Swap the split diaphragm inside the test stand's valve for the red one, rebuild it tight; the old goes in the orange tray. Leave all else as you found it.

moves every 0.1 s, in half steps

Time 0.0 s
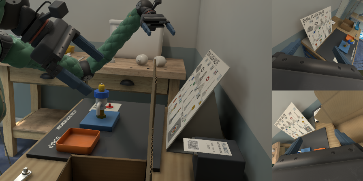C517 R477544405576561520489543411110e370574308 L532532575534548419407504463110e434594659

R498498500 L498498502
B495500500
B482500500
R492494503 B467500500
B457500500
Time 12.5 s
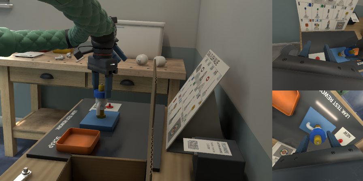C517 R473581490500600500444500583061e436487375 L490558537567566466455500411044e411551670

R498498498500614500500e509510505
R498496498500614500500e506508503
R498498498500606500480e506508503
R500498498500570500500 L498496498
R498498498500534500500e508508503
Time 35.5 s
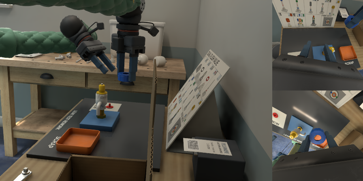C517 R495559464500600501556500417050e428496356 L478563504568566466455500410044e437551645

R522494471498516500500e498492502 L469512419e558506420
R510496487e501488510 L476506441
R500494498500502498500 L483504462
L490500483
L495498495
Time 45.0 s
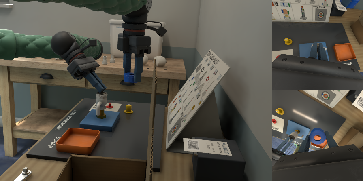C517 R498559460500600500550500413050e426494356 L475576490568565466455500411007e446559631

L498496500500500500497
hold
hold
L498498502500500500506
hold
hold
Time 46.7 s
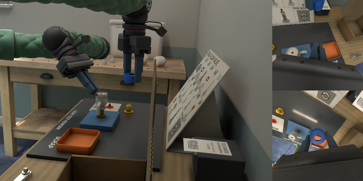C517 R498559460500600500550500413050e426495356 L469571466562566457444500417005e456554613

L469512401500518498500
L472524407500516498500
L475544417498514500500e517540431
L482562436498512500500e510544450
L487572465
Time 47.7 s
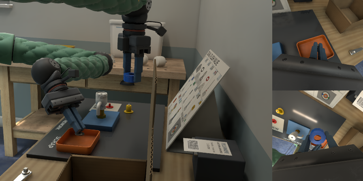C517 R498559460500600500550500413050e426495356 L463594444557565449434500425005e461570592

hold
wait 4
L496496503
hold
hold
hold
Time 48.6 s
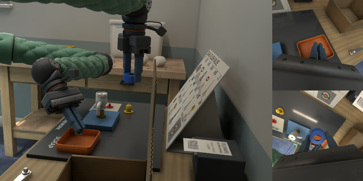C517 R498559460500600500550500413050e426495356 L463594444557565449434500425005e461570592

L498516502e497508504
L498532502e495518505
L498536502e493528505
L498528502500500500525
hold
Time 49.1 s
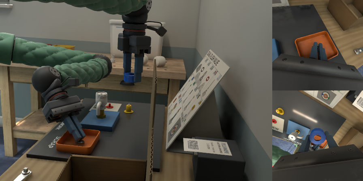C517 R498559460500600500550500413050e426494356 L463601444557565450434500425005e460574593

L498504500
hold
hold
hold
L498496502
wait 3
L498476500
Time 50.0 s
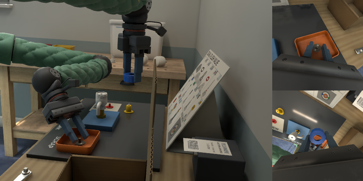C517 R498559460500600500550500413050e426494356 L463601444557565450434500425030e460574593

L498450502
L499420504e508450499
L499402508
L501394522500496500500
L505400542500492500514e496444529
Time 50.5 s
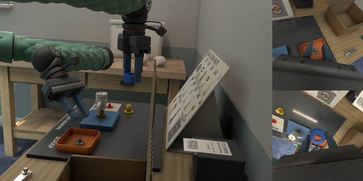C517 R498559460500600500550500413050e426495356 L463582446557565450434500425030e462562593

L511416567500488500500e489450552
L513436587500486500500e479462573
L515464603500482500500
L518474609500482500500
L516496611502480502500
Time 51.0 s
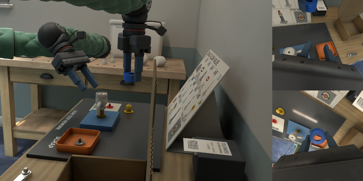C517 R498559460500600500550500413050e426494356 L467568468563565458445500417044e456553612

L518496611502480502500e458504592
L519498611500480500500e450500597
L517496613500480500500
L517494615500480500500
L515502615502480502500
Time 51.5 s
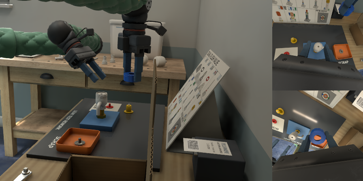C517 R498559460500600500550500413050e426494356 L472568497569566470460499408044e443553636

L517500613502480500500e435508589
L516502611500480500500e430502584
L516514607500482500500
L516528605500482502500
L511560581500486502500
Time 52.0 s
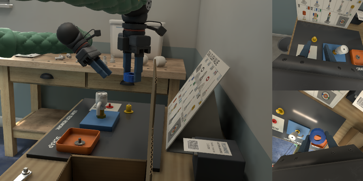C517 R498558460500600500550500413050e426494356 L477571525572567482476500403044e425555658

L507580552500490500500e456546536
L503590524e474548516
L501582508502498500500e487546506
L498562500e494540499
L498542498e496530501
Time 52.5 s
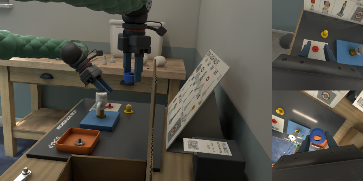C517 R498559460500600500550500413050e426495356 L478592532573567486481500402044e418566663

L498520498e498518500
Le502506498
hold
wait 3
L498498498
hold
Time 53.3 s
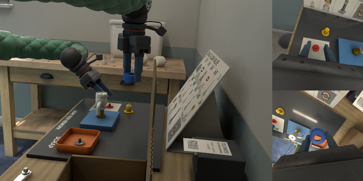C517 R498559460500600500550500413050e426495356 L478595532573567486481500402044e418568663

hold
hold
L504514499500500500486
L510528501
L508536501
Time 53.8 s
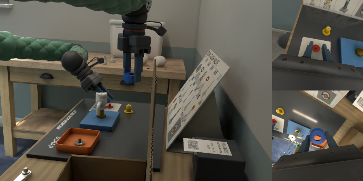C517 R498559460500600500550500413050e426495356 L480599532573567486481500402030e418570663

L504528499
L500516500
hold
hold
L498498498500500498476
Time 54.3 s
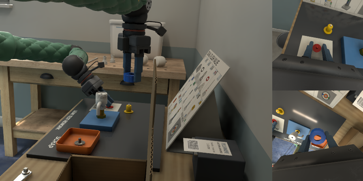C517 R498558460500600500550500413050e426495356 L480602532573567486481500402030e417572663

hold
L498498500500500500500
L498496500
hold
hold
L498496500500500500497
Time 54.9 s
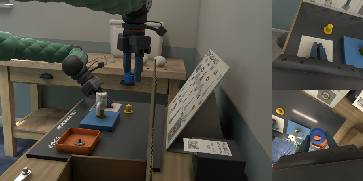C517 R498559460500600500550500413050e426495356 L480602532573567486481500402006e417572663

hold
hold
L498498498500500500507
hold
hold
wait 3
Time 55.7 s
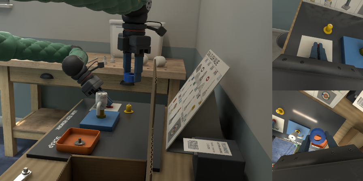C517 R498559460500600500550500413050e426495356 L480602532573567486481500402005e417572663

L498476500e504486499
L498454500e508476497
L498424500e511464494
L497406496e515458494
L496394488500502500500e523448487
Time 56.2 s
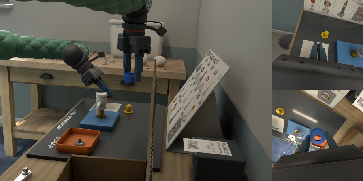C517 R498558460500600500550500413050e426494356 L480589532573567486481500402005e419565663

L497396474500504500500e532450480
L494412450500508500500e545460462
L490426427500512500500e559464444
L488454407500516498500e564478437
L487478399500520498500
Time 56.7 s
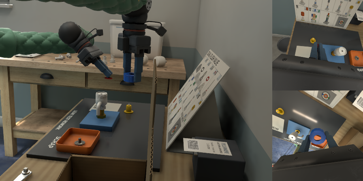C517 R498559460500600500550500413050e426494356 L478569517572567480473500404005e431553652

L484488393500520500500
L484494393500520500500e562504419
L485500403500518500500e553506425
L488504423500514500500e539508442
L492512453498510500500
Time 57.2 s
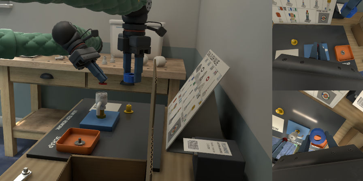C517 R498559460500600500550500413050e426495356 L475569492567567469458501409005e446553632

L495516480
L496516497
hold
hold
hold
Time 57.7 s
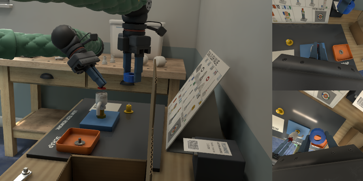C517 R498559460500600500550500413050e426495356 L475571489566567467456500410005e447555630

L498498502
hold
L497500506
hold
hold
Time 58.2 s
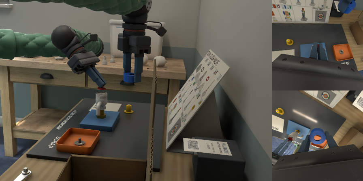C517 R498559460500600500550500413050e426495356 L475572490567567467456500410005e447555631

hold
L498506500
L498516500
L498520500
L500516502500500498537
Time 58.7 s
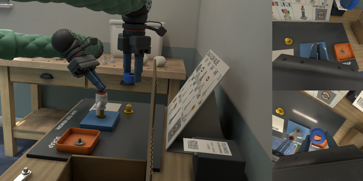C517 R498559460500600500550500413050e426495356 L475575489567567467456500410005e447557631

hold
L498500502500500500500
hold
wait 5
L496498501
hold
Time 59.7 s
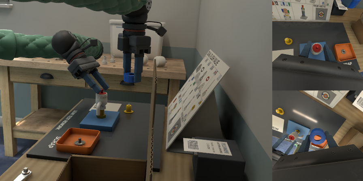C517 R498559460500600500550500413050e426495356 L475576490567567467456500410042e446558631

L498496500
L498496500
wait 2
L498476502
L501456506500500500503e499474504
L515450524500496500500
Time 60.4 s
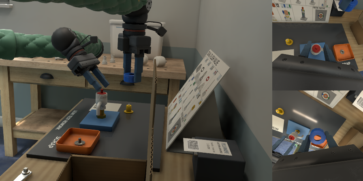C517 R498559460500600500550500413050e426494356 L475572490567567467456500410042e447556631

L533462548500490498500
L552478574500484498500
L564490588500482498500
L567504594500482498500e454512563
L564520590500482498500e455518556
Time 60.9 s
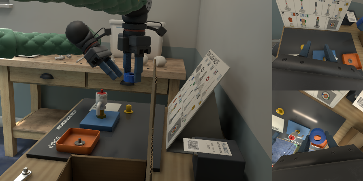C517 R498559460500600500550500413050e426495356 L489568507571566476467500405045e438554643

L554546576500484498500e461532543
L540570557500488498500e468548532
L520586530500494500500e480554517
L506588511500496500500e489556506
L498568500e494542501
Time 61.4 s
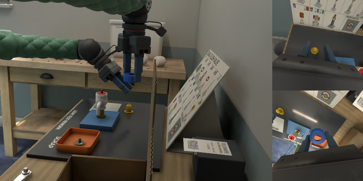C517 R498559460500600500550500413050e426494356 L498586520573566482476500403045e431564651

L496544501
L498518500
hold
hold
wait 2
L502510500500500500493
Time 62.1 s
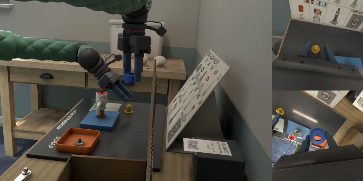C517 R498559460500600500550500413050e426494356 L498592520573566482476500403045e430567651

L506524499
L506534499
L504534499
L502530500
L498522500
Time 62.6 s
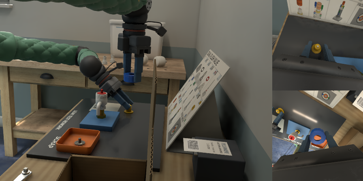C517 R498559460500600500550500413050e426494356 L499600520573566482476500403038e429572651

L498510500
hold
hold
L498498500500502500477
hold
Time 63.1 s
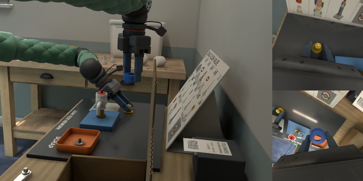C517 R498559460500600500550500413050e426494356 L499602520573566482476500403023e429573651

L498496500
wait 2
L498498500500500500493
L498498500500500500504e503498496
Le503498496
L498496500
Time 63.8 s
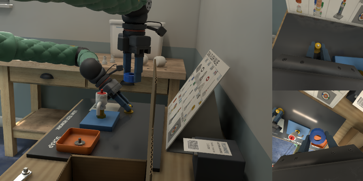C517 R498559460500600500550500413050e426494356 L499602520573566482476500403019e429572651

hold
hold
L498478500
L498454500
L498426500e510466497
L498408498e513456494
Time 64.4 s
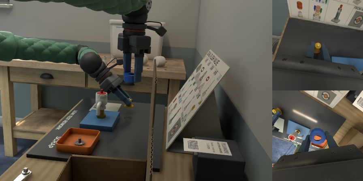C517 R498559460500600500550500413050e426494356 L499594520573566482476500403019e430568651

L493396495e515446494
L488394487500502500500e519446487
L476402473500506500500
L462418455500510500500
L448444438500512500500
